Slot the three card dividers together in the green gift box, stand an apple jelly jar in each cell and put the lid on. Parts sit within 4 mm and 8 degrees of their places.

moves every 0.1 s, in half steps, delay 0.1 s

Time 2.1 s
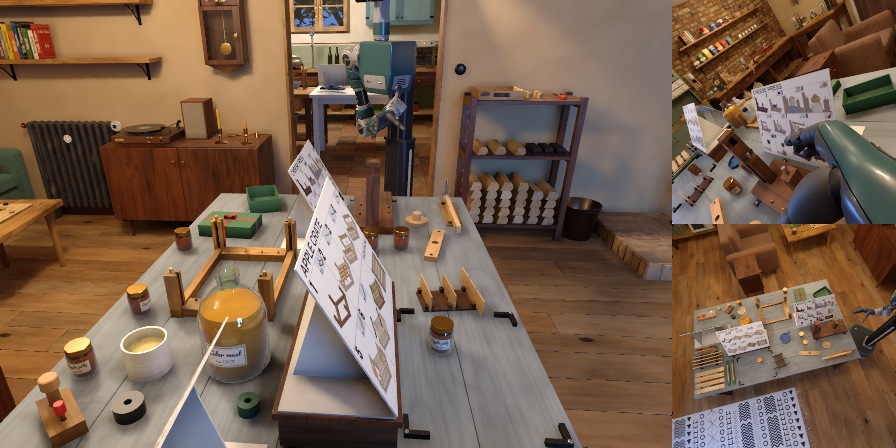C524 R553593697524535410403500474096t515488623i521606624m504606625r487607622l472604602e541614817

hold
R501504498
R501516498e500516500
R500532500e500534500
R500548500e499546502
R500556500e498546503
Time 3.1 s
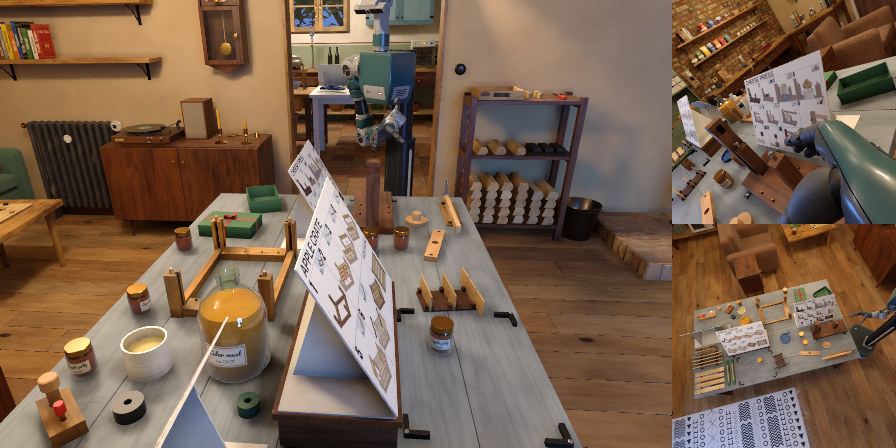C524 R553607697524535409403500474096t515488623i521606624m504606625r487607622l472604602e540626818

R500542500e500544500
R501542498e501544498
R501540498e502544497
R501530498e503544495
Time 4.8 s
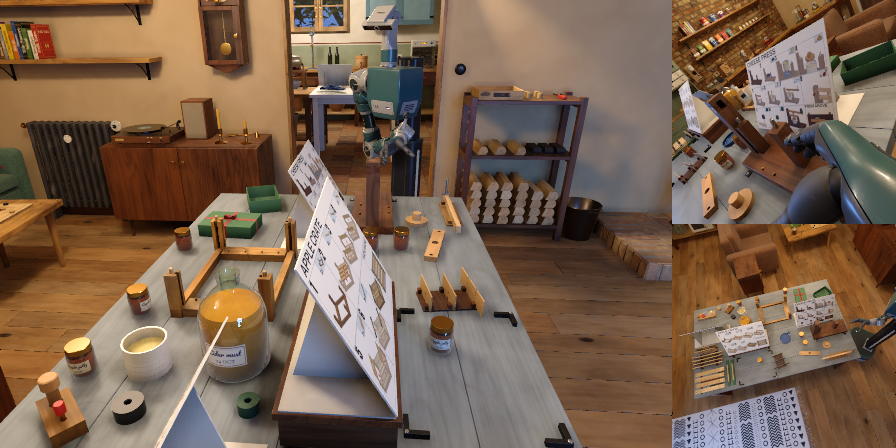C524 R566620693526535410404500472096t515488623i521606624m504606625r487607622l472604602e550641813

B473547513
B470552514
B467556515
B465559516
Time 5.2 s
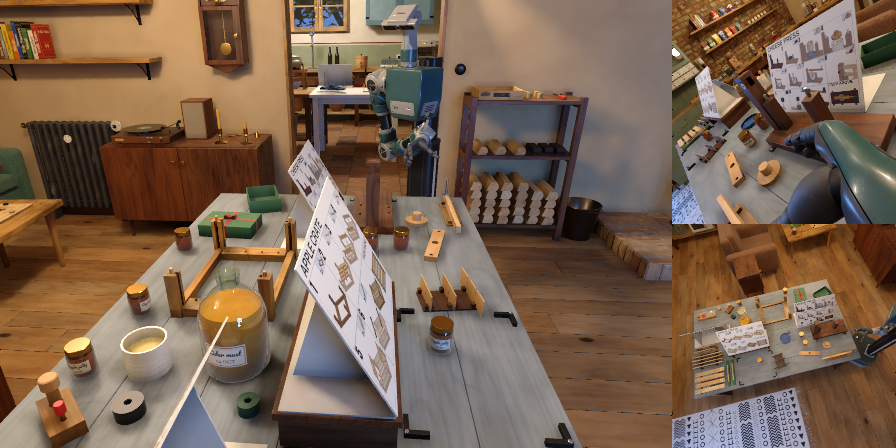C524 R591620685529535411405500469096t515488623i521606624m504606625r487607622l472604602e569641805

B463561517
B462564518
B462565518
B462566518
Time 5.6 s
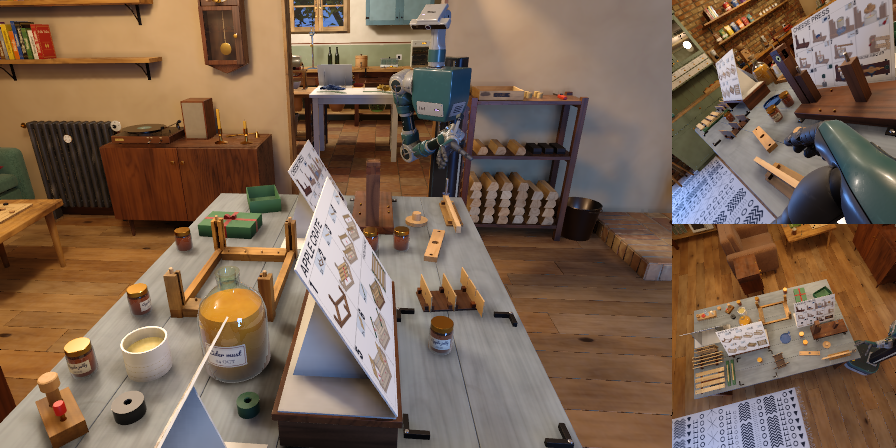C524 R624620677534535413407500464096t515488623i521606624m504606625r487607622l472604602e595641796

B462566518
B462565517
B463563517
B464560516
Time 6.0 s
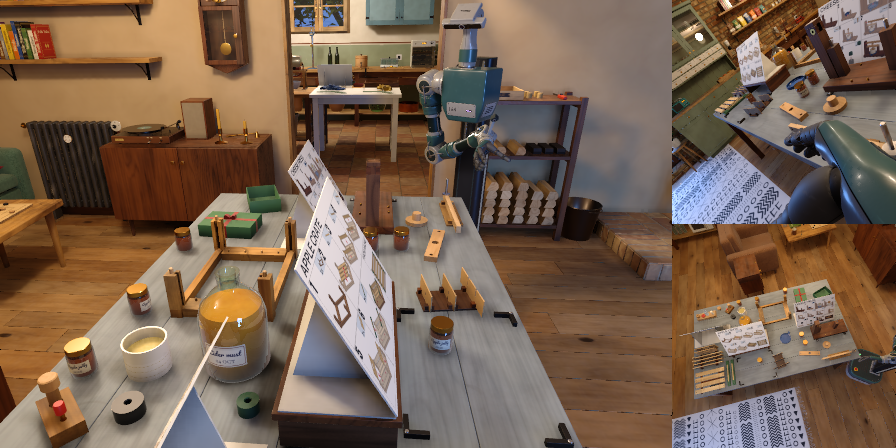C524 R659620670538535414409500460096t515488623i521606624m504606625r487607622l472604602e624641788

B466558516
B469554515
B471549514
B474544512
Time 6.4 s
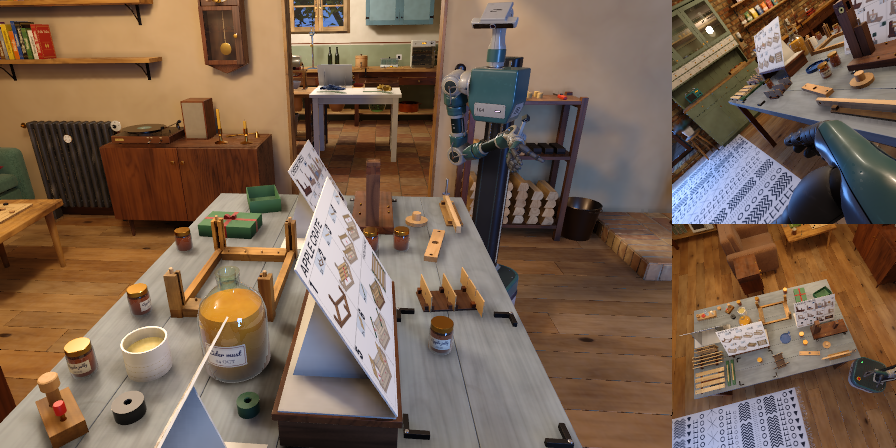C524 R690620665542535416410500456096t515488623i521606624m504606625r487607622l472604602e650641781

B477539510
B481533509
B485526507
B489519505
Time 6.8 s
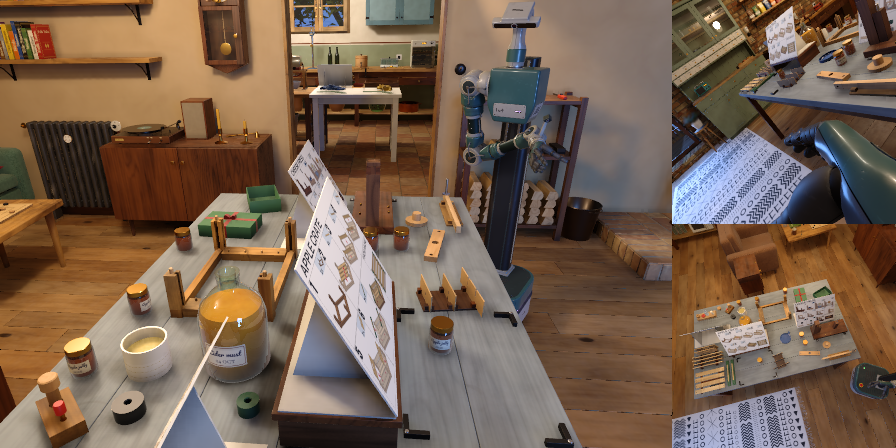C524 R710620663544535417412500453096t515488623i521606624m504606625r487607622l472604602e669641777

B493512503
B497506502
B503504502
B510507503
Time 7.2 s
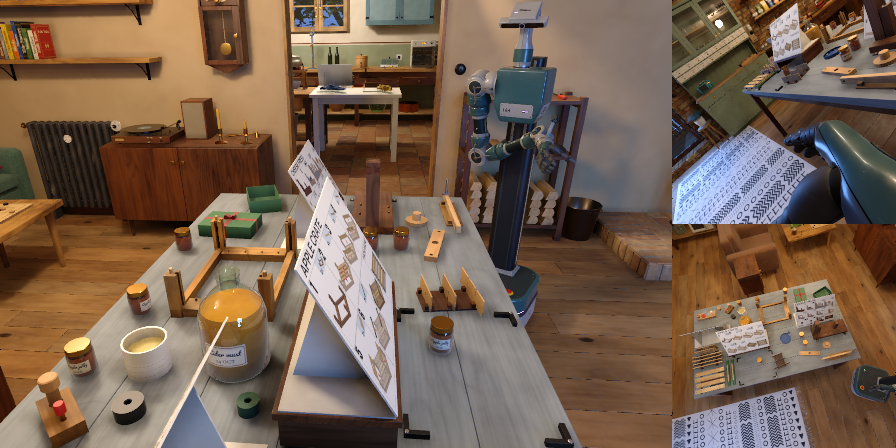C524 R716620662545535418412500452096t515488623i521606624m504606625r487607622l472604602e675641776

B518513505
B526520508
B533526510
B539531512
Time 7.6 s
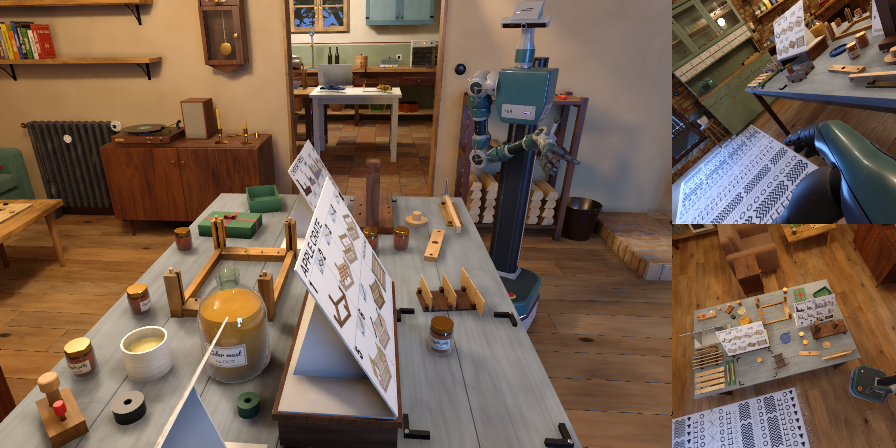C524 R717620653546535418413500451096t515488623i521606624m504606625r487607622l472604602e674641768

B545535514
B549538516
B553541517
B556543517
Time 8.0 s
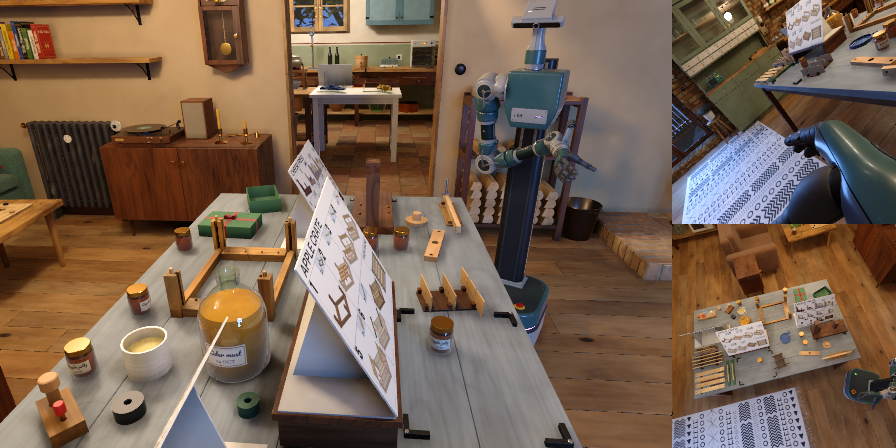C524 R721620630550535420415500447096t515488623i521606624m504606625r487607622l472604602e674641745

B558545518
B558546518
B558546518
B556544517
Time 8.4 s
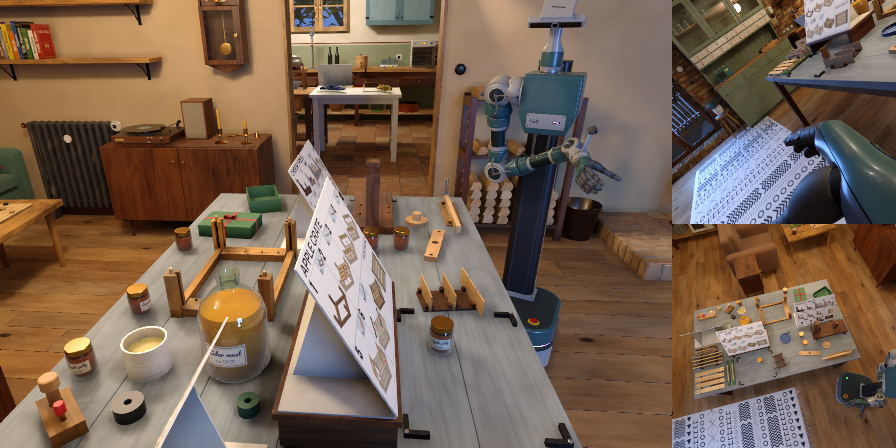C524 R728620601554535423418500443096t515488623i521606624m504606625r487607622l472604602e675641714

B554542517
B550539516
B546535515
B540531513
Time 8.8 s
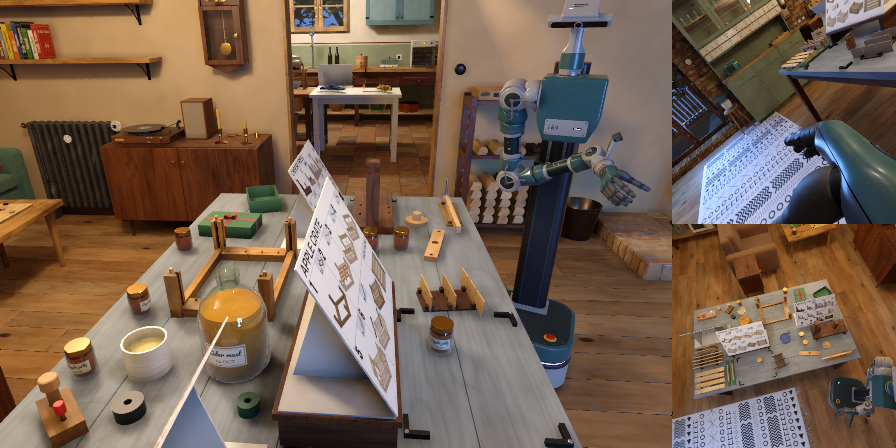C524 R736620575557535426421500439096t515488623i521606624m504606625r487607622l472604602e678641684

B535526511
B528521508
B520516506
B512510504
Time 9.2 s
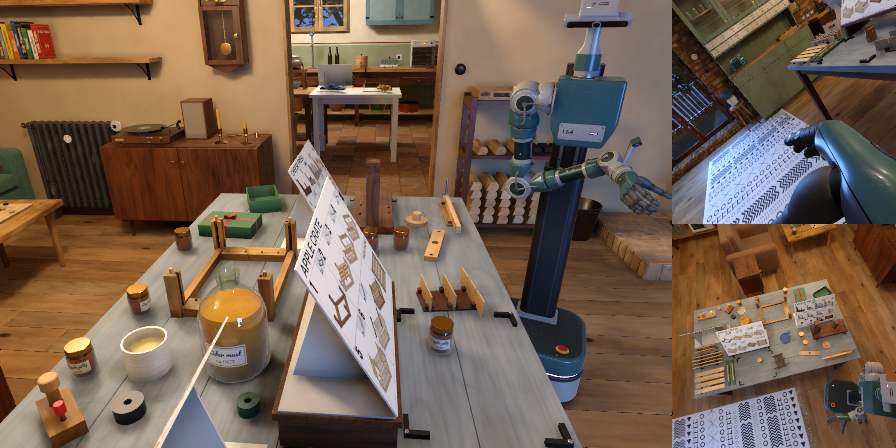C524 R742620559559535428423500437096t515488623i521606624m504606625r487607622l472604602e681641665

hold
hold
hold
hold
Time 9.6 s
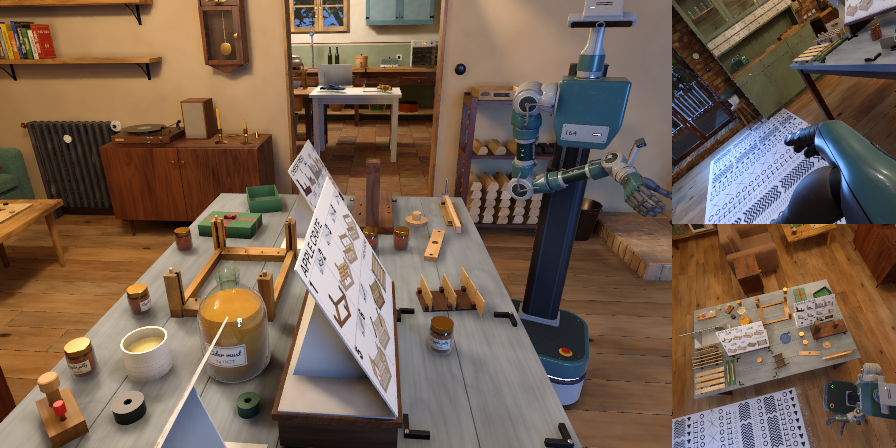C524 R743620557560535428423500436096t515488623i521606624m504606625r487607622l472604602e681641661

hold
hold
hold
Ri501500500r500489501l500498501
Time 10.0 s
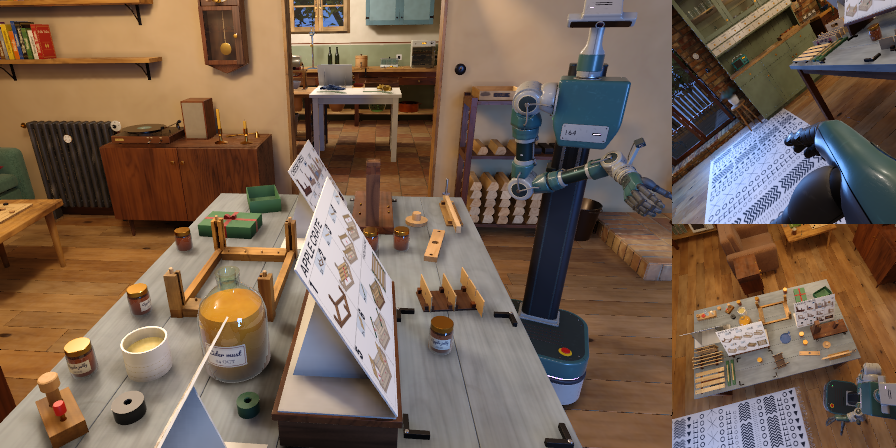C524 R743620557560535428423500436096t515488623i521606624m504606625r487607622l472604602e681641661

Ri502500500m501500500r500458494l502476507
Ri502500500m502500500r502437467l506446496
Rm502500500r503451448l507440468
Rl505463455
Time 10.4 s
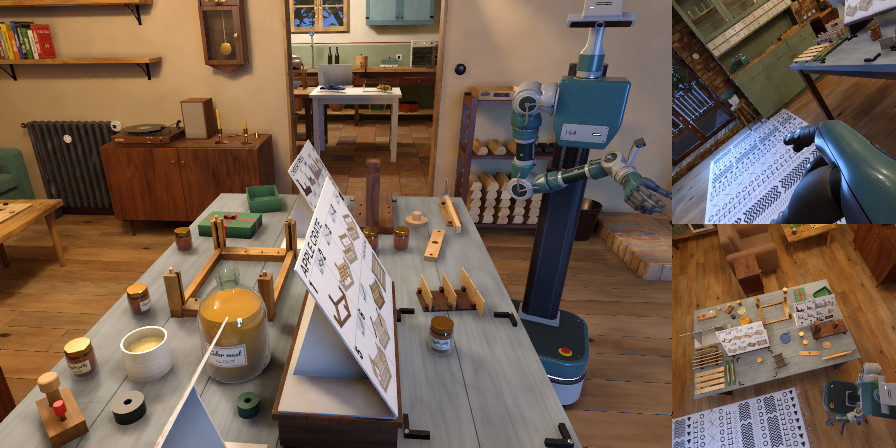C524 R743620557560535428423500436096t515488623i523605624m505606625r489549601l476561605e681641661

Rl501490466
Rl500500486
Ri500498501r500500495l500501494
R489500492t500506501i500491501m500494500
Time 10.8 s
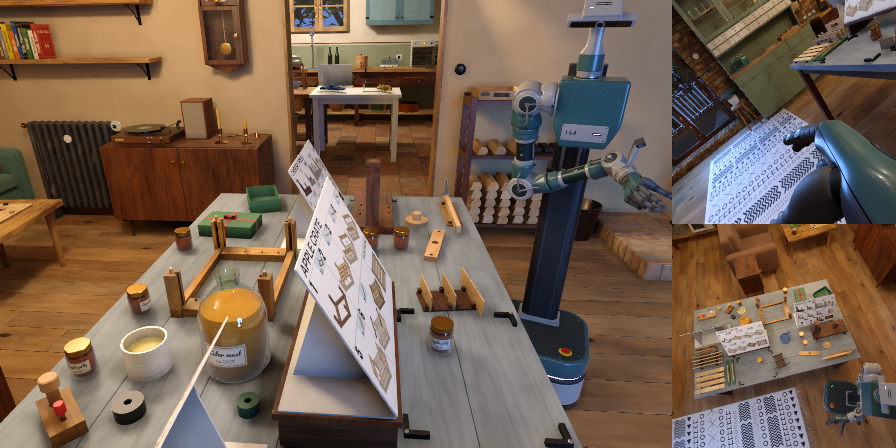C524 R743620557560535428423500436096t515488623i523605624m506606625r490540570l478538563e681641661

R472498477t500511501i500486501m500488500
R449496461t500512501i501488500m500488500
R430494447t500513500i501490500m500488500e458510463
R414494441t500512500i500489500m500488500e444510455
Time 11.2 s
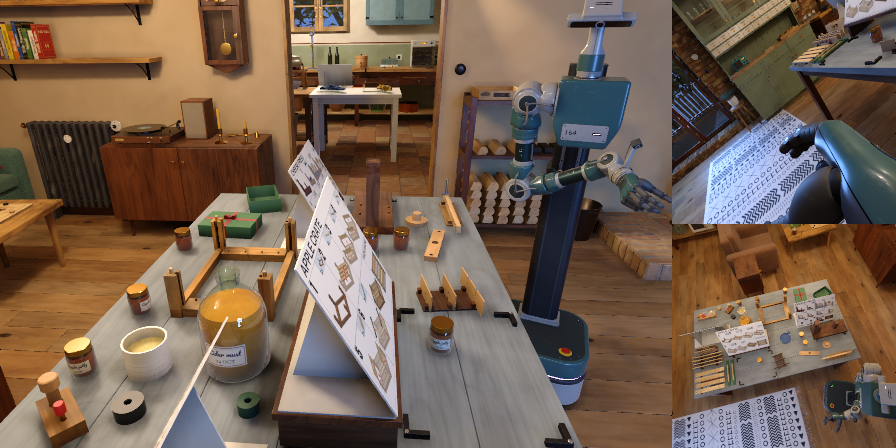C524 R736619551560535428423500436077t515500624i524591626m506594625r490540566l479539560e679641659

R407494438t500513500i500489500m500488500e435506453
R401496442503504502500t500513500i500489500m500488500e435502456
R398496447508508503500t500511500i500488500m500488500e443498456
R395498454514510505500t500510500i500487500m500488500e450498457
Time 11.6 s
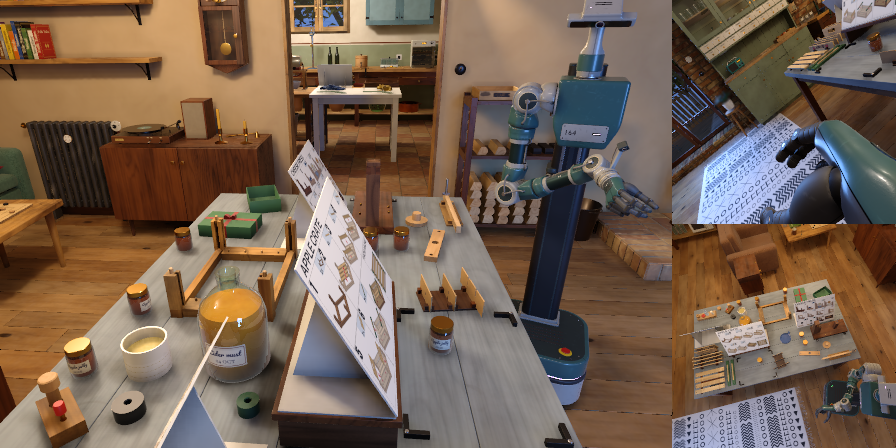C524 R716618539559536428422501437047t515516624i524576626m506579625r490540566l479539560e666643649

R395498462519514508500t500509500i500494500m500488500e458496455
R394502466520516510500t500509500i500494500m500495500e440488447
R394502469521516508500t500503500m500496500e421480441
R391504471523518509500t500504500m500498500e419476445
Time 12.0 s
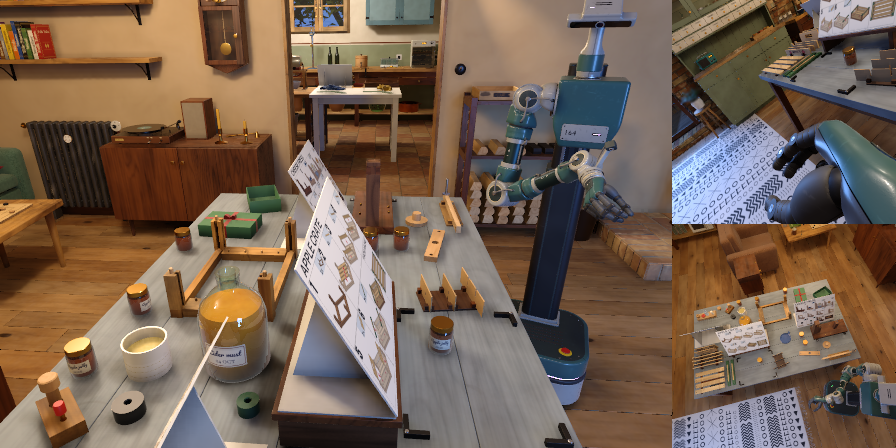C524 R694619531550548428417504445024t515527624i524566626m506567625r490540566l479539560e656642640

R391502474523518509500t500503499i500497499m500496499l500500499e437476455
R394502473522516511500t501510497i499495498m500494498r500500497l500500498e451478462
R395502472520516510500t500501500i500501500m501500500r500501500l501500500e458478465
R392504472521516508500m500502501r500500501e460476464
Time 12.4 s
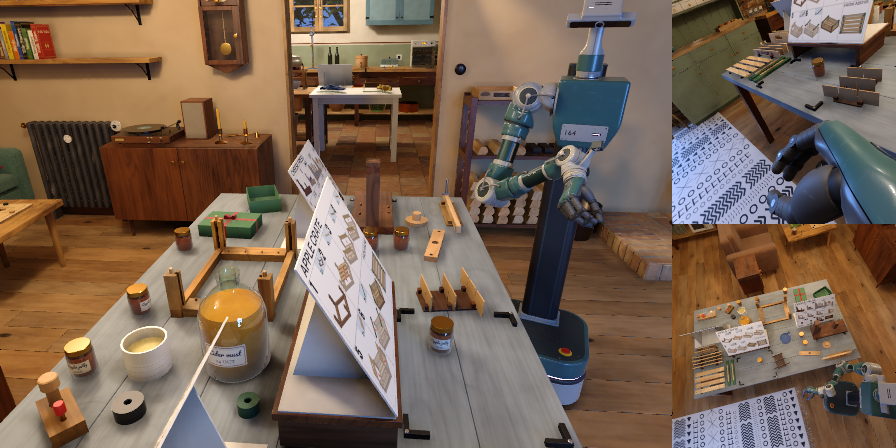C524 R671620525539562431411506456013t516533623i523561624m506561624r490540565l478539559e642637630

R392504472521518508500m500503501l500500501e460474464
R392504472522518511500
R392502472522516511500
R392502472521516508500
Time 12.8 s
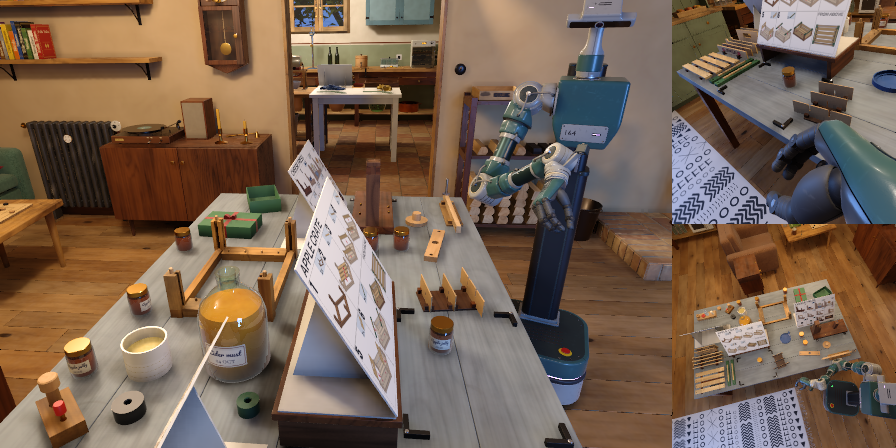C524 R648622519527574438406507467019t515530624i524564625m506564625r490540566l479539560e634632623

R392502472521516508500
R392504472522516511500e464460462
R393504470522516511500e462456460
R392504472520518510500e467456460
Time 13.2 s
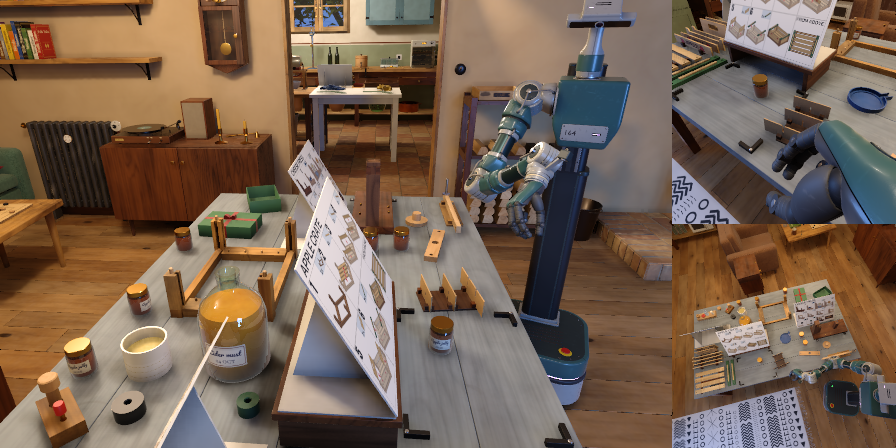C524 R625623513516584448402505479019t515530624i524564625m506564625r490540566l478539560e627625615

R392504472520518510500e473456459
R393510470519516508500e477456459
R397520468519514508500e482458460
R409534469513510507500e489466467
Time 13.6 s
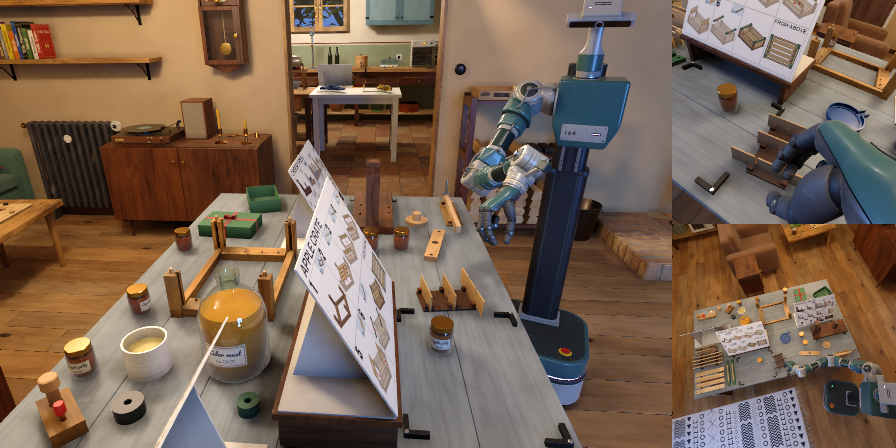C524 R603625506506591459400502490019t515530624i524564625m506564625r490540566l478539560e621616607

R423544470e494478478
R443542476
R463534483
R483520490499500502500
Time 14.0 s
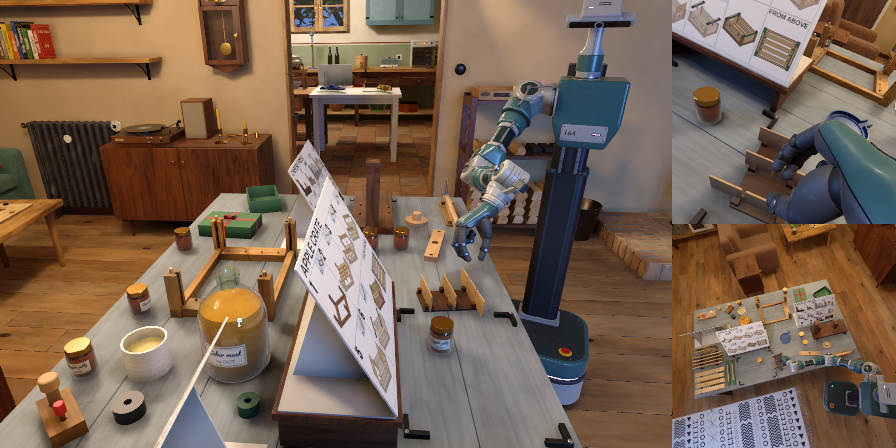C524 R588634500503593463400501494019t515530624i524564625m506564625r490540566l478539560e619611602

R496510495
hold
hold
hold
hold
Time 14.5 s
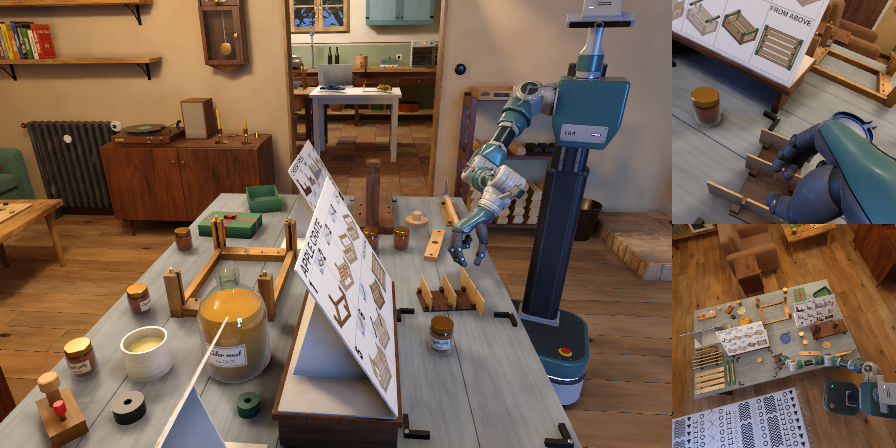C524 R586636499502593463400500494019t515530624i524564625m506564625r490540566l478539560e620610601

R503498502
R505498503
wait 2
R504500501
R508514499
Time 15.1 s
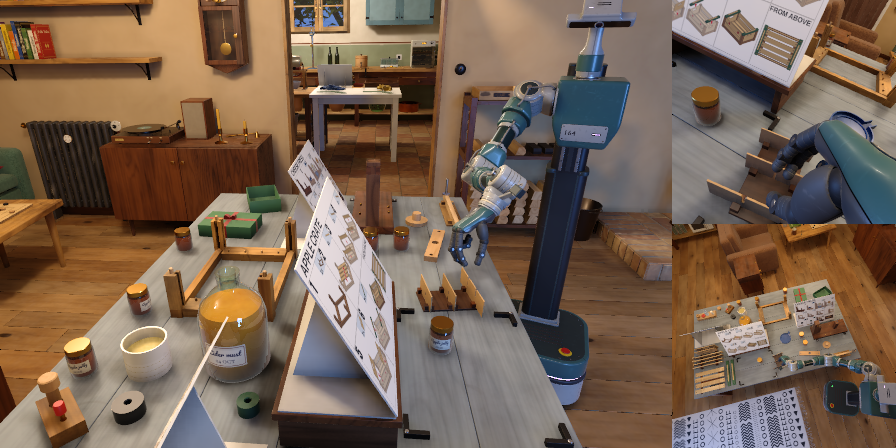C524 R586636499502593463400500494019t515530624i524564625m506564625r490540566l478539560e620610601

R512530497
R513542495
R511546495
R507548497500502500500
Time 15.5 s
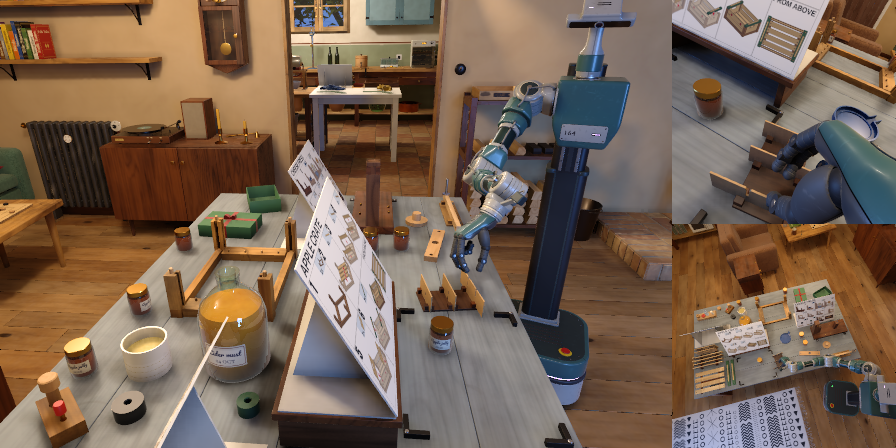C524 R588641499502593463400500494019t515530624i524564625m506564625r490540566l478539560e621612601

R506544499
R504536501
R502526501
R502512501
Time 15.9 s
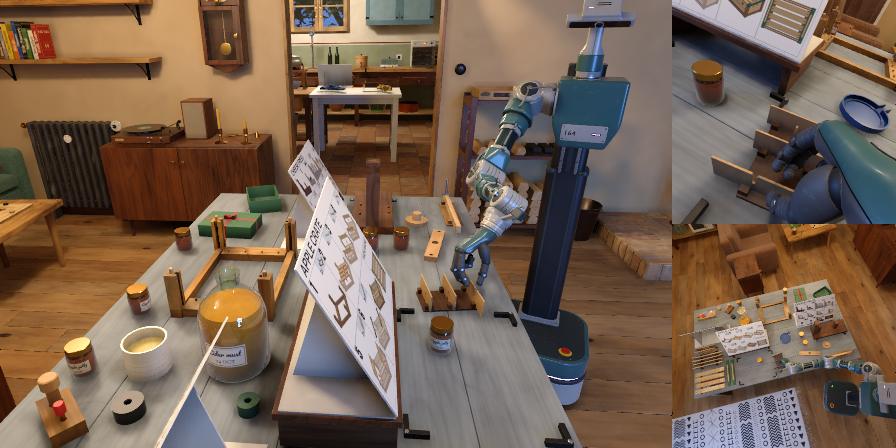C524 R589650498502593463400500495019t515530624i524564625m506564625r490540566l478539560e624614601

hold
hold
R502500501t500503500i500497500m500497500
Rt500505500i500495500m500495500
R502500501t500505500i500494500m500495500
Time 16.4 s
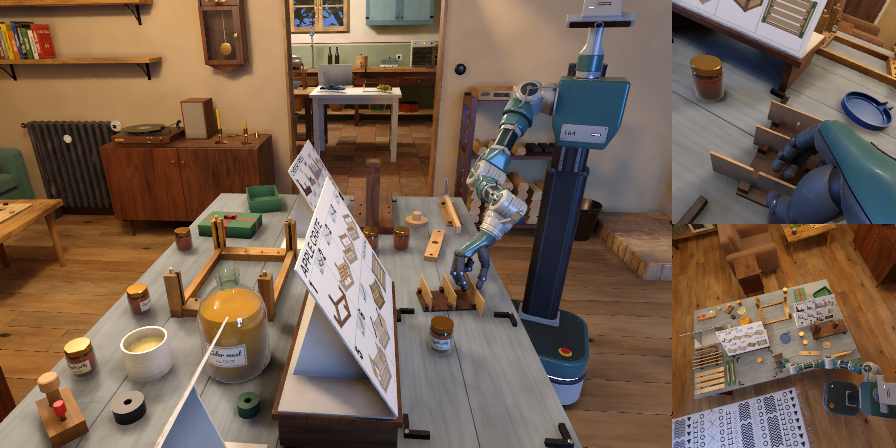C524 R589652498502593463400500495018t515530624i524564626m506564625r490540566l478539560e624615601

Rt500504500i500494500m500495500
R502500501t500504500i500494500m500495500
Rt500504500i500494500m500495500
Rt500504500i500494500m500495500
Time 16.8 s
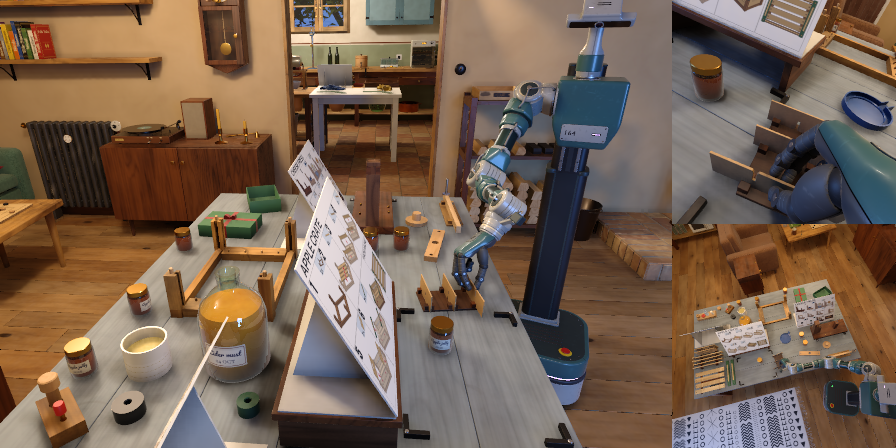C524 R588653498502593463400500495005t515536624i524556626m506557625r490540566l478539560e624615601

Rt500504500m500495500
Rt500504499i499497499m500499499r500500499
Rt501509496i498496497m500497497r500500498l500500498
R503496502t501515494i498494496m499495496r500500497l501500497
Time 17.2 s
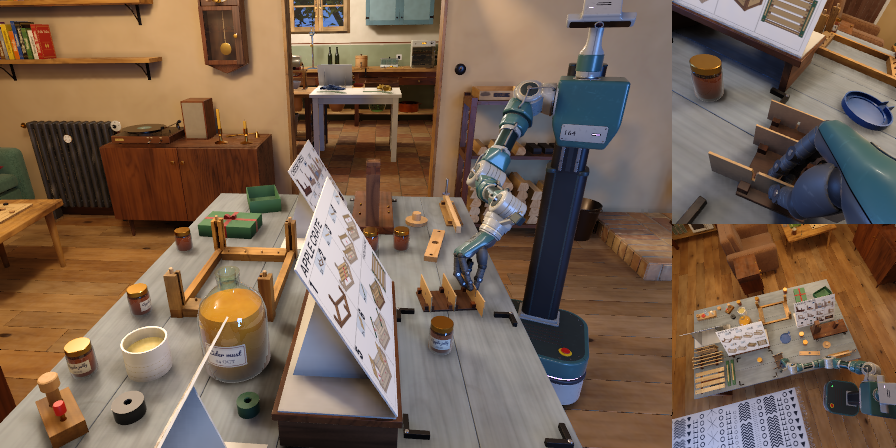C524 R588653498502593463400500495000t515538625i524552626m506553626r490540566l478539560e624615601

R503478502i498493497r500500497
R502454501r500500497l501501497e487486498
R502428501r500500497e482480494
R500412503i498492497r500500497l500500498e480476493
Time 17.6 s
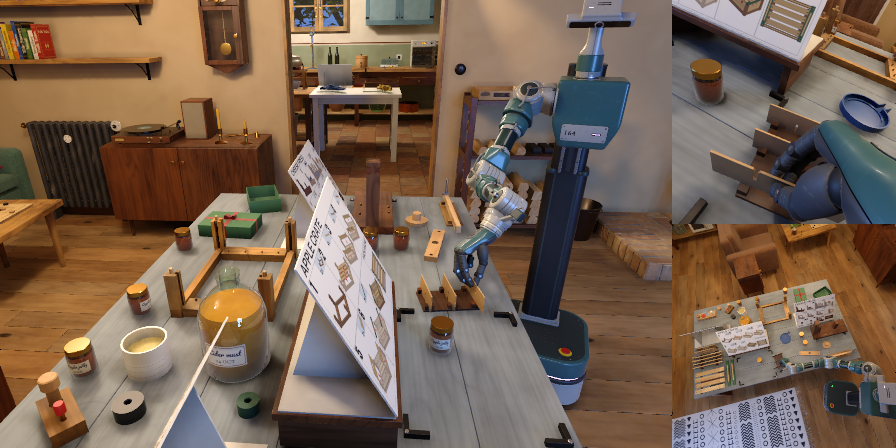C524 R588649498502593463400500495000t515540624i524553625m506553625r490540563l479539556e623614601

R501402513r500500497l500500498e478478496
R496398527499500502500e474480506
R492404546499498502500r500501497l500501498e468486521
R489412563
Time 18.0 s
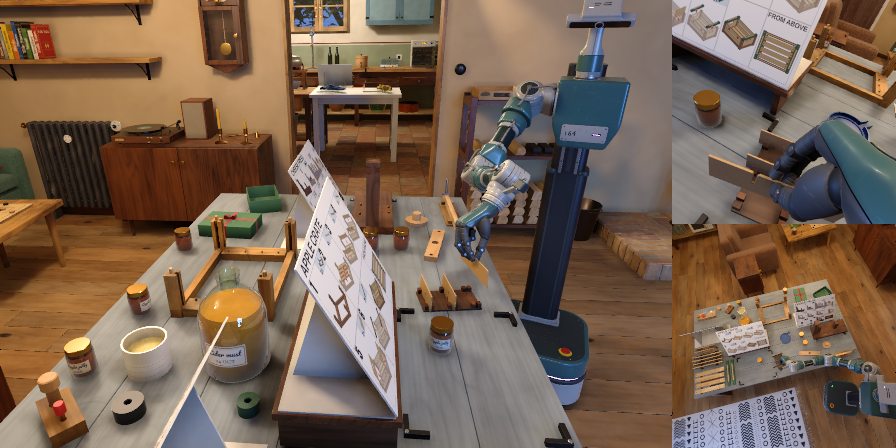C524 R588630501502593462400500495000t515539624i523552625m506553625r491540559l479540554e619610601

R486420574502498501500
R485422576502498501500r499501499l500501499
R485424576
R485422576500498500500
